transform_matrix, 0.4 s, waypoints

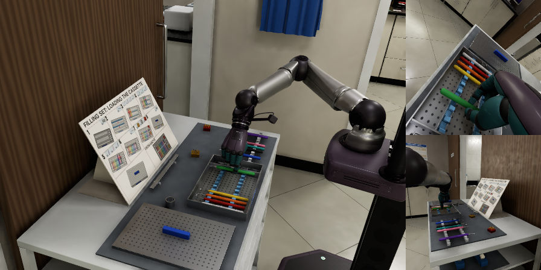R 413 265 925, -1 4 -100, -14 99 4, 0, tips 15 37 124, 16 58 125, 6 45 63, -10 42 56, -22 42 51. Base. Camera 58 1297 1646, 38 -79 -48, -89 -45 5
matrix: -0.990 -0.144 -0.007 0.413 -0.144 0.989 0.043 0.265 0.001 0.044 -0.999 0.925; gripper: 0.000; thumb: 0.015 0.037 0.124; index: 0.016 0.058 0.125; middle: 0.006 0.045 0.063; ring: -0.010 0.042 0.056; little: -0.022 0.042 0.051
base: 0.000 0.000 0.000

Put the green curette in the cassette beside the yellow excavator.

matrix: -0.990 -0.144 -0.005 0.400 -0.144 0.988 0.062 0.339 -0.004 0.062 -0.998 0.914; thumb: 0.016 0.047 0.121; index: 0.018 0.048 0.121; middle: 0.006 0.045 0.062; ring: -0.010 0.042 0.057; little: -0.021 0.041 0.051
